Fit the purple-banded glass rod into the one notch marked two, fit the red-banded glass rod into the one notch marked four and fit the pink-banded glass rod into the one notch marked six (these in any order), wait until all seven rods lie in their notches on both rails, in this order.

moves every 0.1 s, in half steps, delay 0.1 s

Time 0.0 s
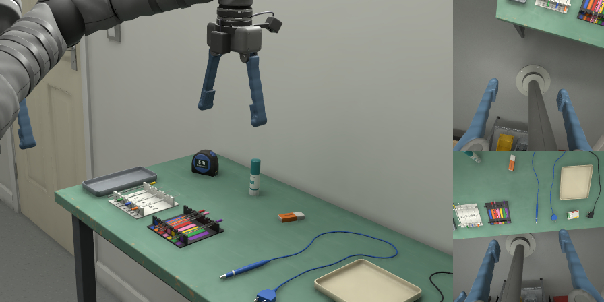C520 R504584521500600500571500430124e424542529 L390606545500600500572500431124e309528558

hold
Re494482496
Re487452485
Re481426475
Re480410467
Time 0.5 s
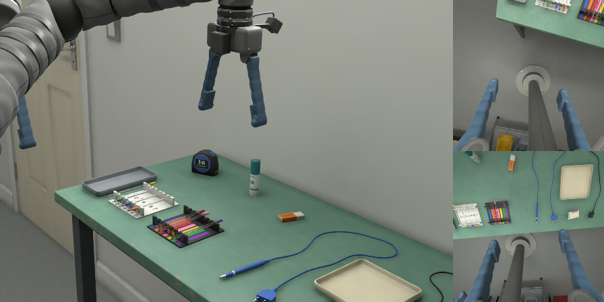C520 R504584521500600500571500430124e422536527 L390606545500600500572500431124e309528558

Re482404457
Re487402451
Re493402444
Re500404436
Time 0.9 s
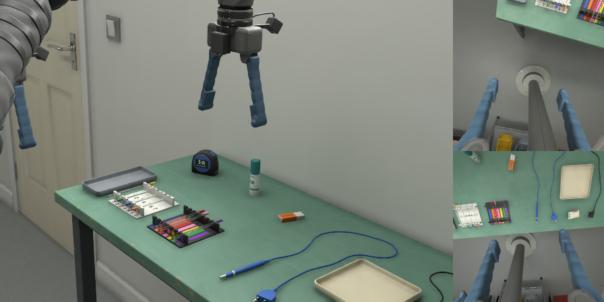C520 R504584521500600500571500430124e420520520 L390606545500600500572500431124e309528558

Re506406430
Re514410423
R496502502500500500460e514424429 L496500502
R488514507500500500460e503454456 L484500505
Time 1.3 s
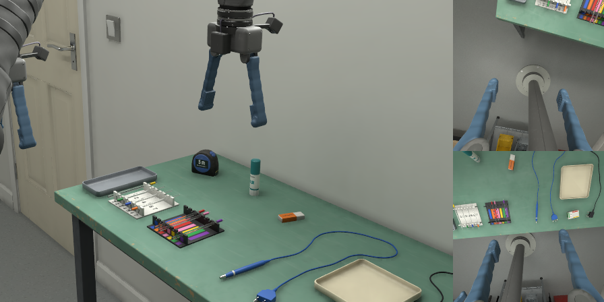C520 R504584521500600500571500430124e422506508 L390606545500600500572500431124e309528558

R473532514500500500460e485484489 L463500512
R454554525500502498500e463510516 L435500520
R438574530e450524531 L410500529
R428590536500504500460e446526533 L390500534
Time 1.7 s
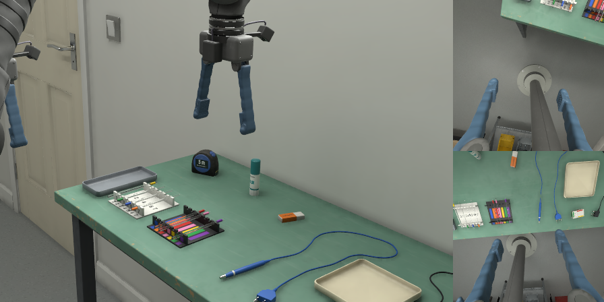C520 R497591524500600500571500429085e418505508 L382606548501600500572500431124e300527560

R424600536500504500460e448532535 L382500537
R426606536500504500460e452538537 L382500537
R428612534500504500460e456546542 L392500534
R436616530500504500460e464552542 L412500527
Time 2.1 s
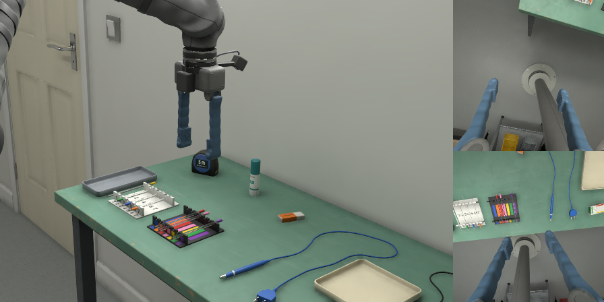C520 R485608530500600500569500428045e410511514 L363606554501600500572499430124e280528559

R442622527500504500471e472558542 L439500519
R453626521 L465500510
R463628518500502500500
R473626512500502500500e506566538
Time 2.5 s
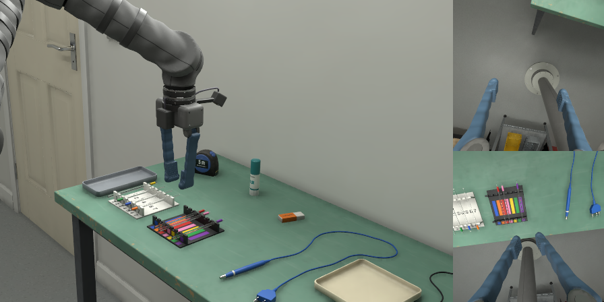C520 R477629534500600499568500426016e406521521 L355606556501600500572499431124e272528558

R482616507502504500500
R488594503
R492566502
R496536502
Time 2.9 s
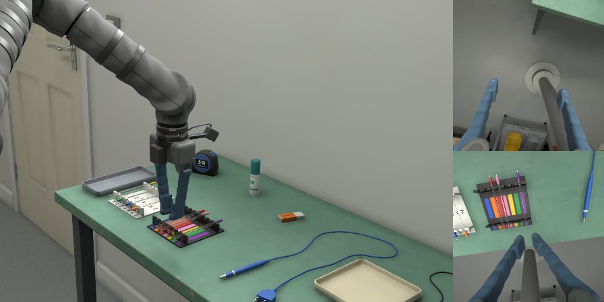C520 R474645535500600500566500425016e408530526 L355606556500600500572500431124e272528558

hold
hold
hold
R500516500
R500532500
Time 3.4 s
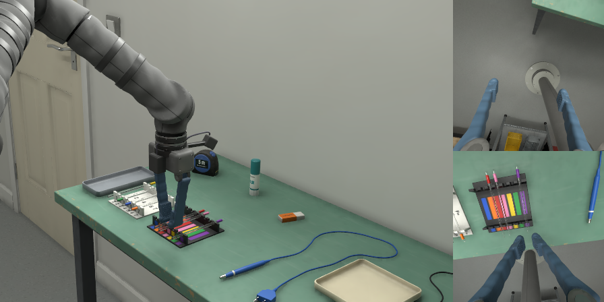C520 R474647536500600500566500425016e408532527 L355606556500600500572500431124e272528558

R500548500
R500554500e517532511
R500546500e516526509
R500534500e512520507
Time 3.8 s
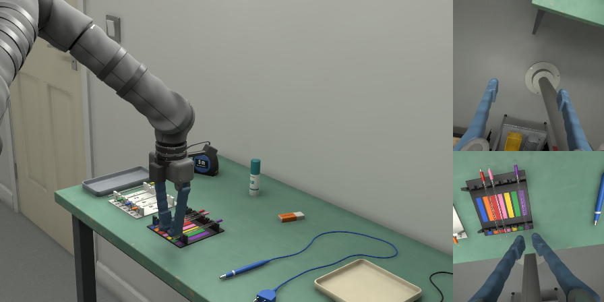C520 R474655535500600500566500425016e411537529 L355606556500600500572500431124e272528558

R500520500e506512504
R500512500e504506502
Re502504500
hold
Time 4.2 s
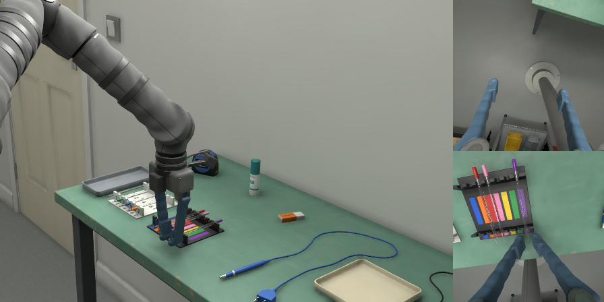C520 R474658536500600500566500425016e412538529 L355606556500600500572500431124e272528558

hold
R500500500498502500491
hold
R500500500500500500500
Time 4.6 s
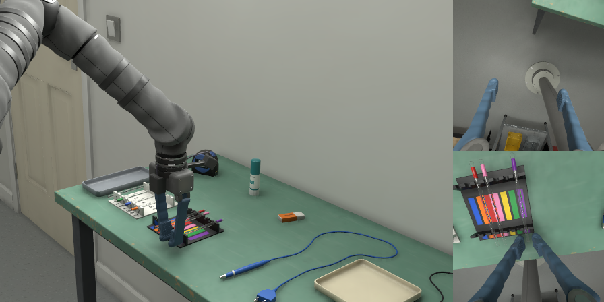C520 R474659536500600500566500425009e411539529 L355606556500600500572500431124e272528558

hold
hold
hold
R500488500500500500497
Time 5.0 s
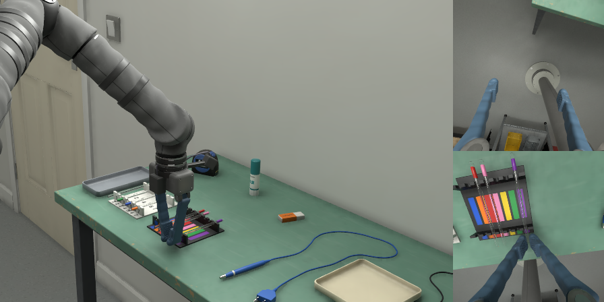C520 R474659536500600500566500425005e411539529 L355606556500600500572500431124e272528558

R496472504500500502500
R483454517508500506500
R464446536517500515500e505442476
R441454559527500524500e518438473
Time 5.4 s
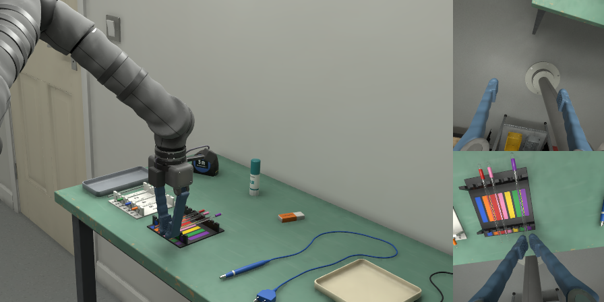C520 R472653538497600504566505425004e410534527 L355606556500600500572500431124e272528558

R421472578532500530500e525448475
R409486589534500532500e529464480
R404492595536498532500e525480487
R402494597538498534500e510502501
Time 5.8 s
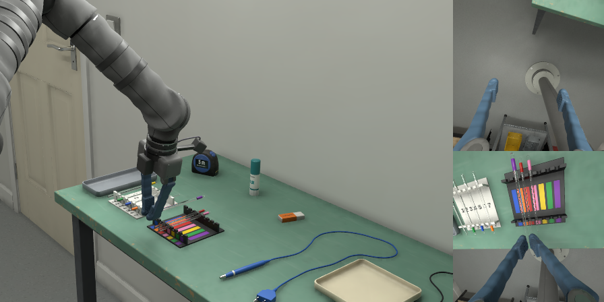C520 R458649551480596521563529428004e414527524 L355606556500600500572500431124e272528558

R402496597538498534500e493526514
R402500597540500534500e481544523
R402504595540500534500e476556527
R407506591538500532500e474564527
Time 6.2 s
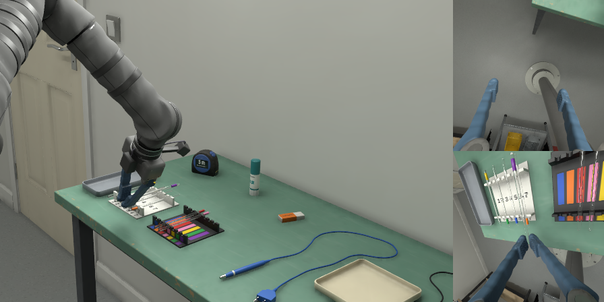C520 R442649567463584540556555438003e411532527 L355606556500600500572500431124e272528558

R415510583534500530500e476568527
R430510568529500524500e481560521
R449510549521500517500e487548515
R470506528513500511500e493530510
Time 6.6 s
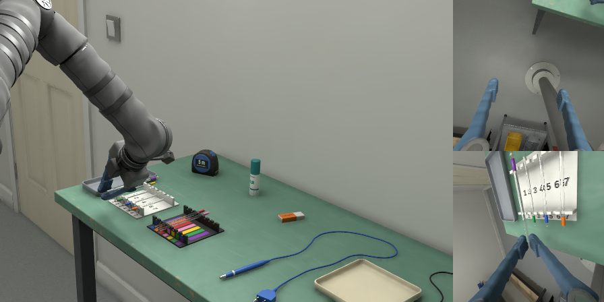C520 R429650578452570553547571448003e408542530 L355606556500600500572500431124e272528558

hold
hold
hold
hold
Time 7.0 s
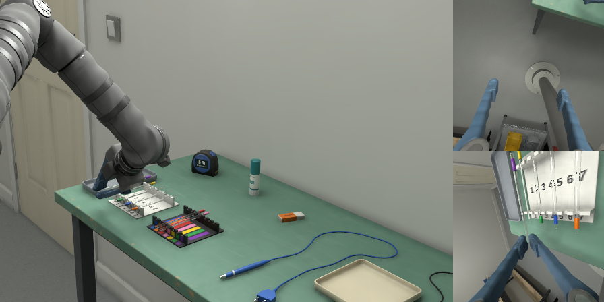C520 R428651580450567555545574450003e407544531 L355606556500600500572500431124e272528558

R500510502
R502520502
R502530502
R502534500
R502530500
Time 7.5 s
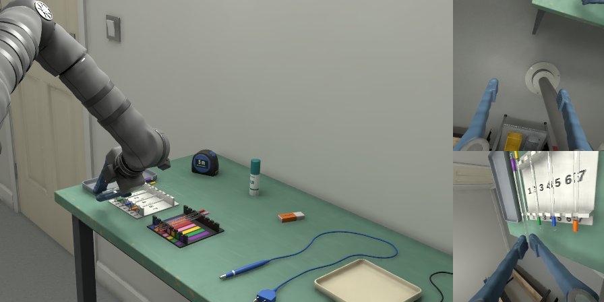C520 R428654580450567555545574450003e408547532 L355606556500600500572500431124e272528558

R500524500
R500516500
R500510500500500500510
hold
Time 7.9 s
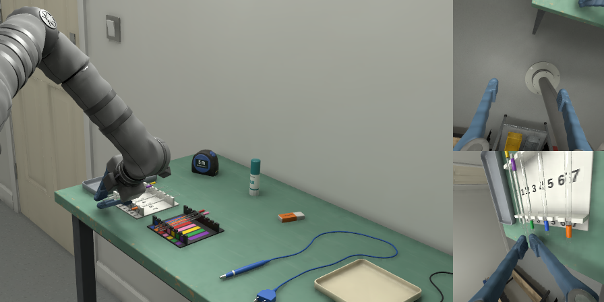C520 R428657580450567555545574450003e409549532 L355606556500600500572500431124e272528558

hold
hold
hold
hold
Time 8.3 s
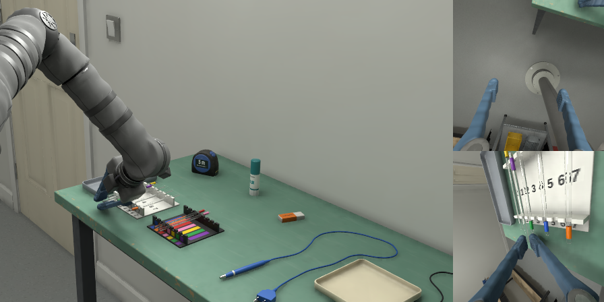C520 R428658580450567555545574450016e409550532 L355606556500600500572500431124e272528558

hold
hold
R490500491
R481498485e480498501
R473494482e470496498
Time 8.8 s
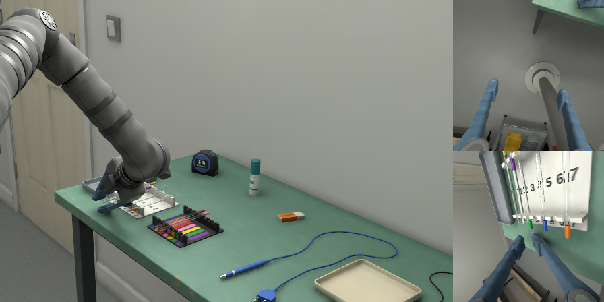C520 R427658579450567555545574450016e408550532 L355606556500600500572500431124e272528558

R473490486e466494498
R476486497
R484484505
R495486512
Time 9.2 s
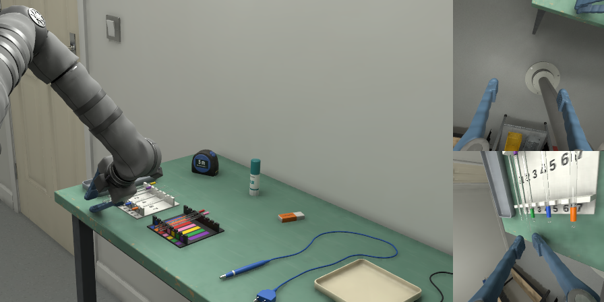C520 R423656578450567555545574450016e403548532 L355606556500600500572500431124e272528558

R509492517
R521498521
R527500524
R525500521
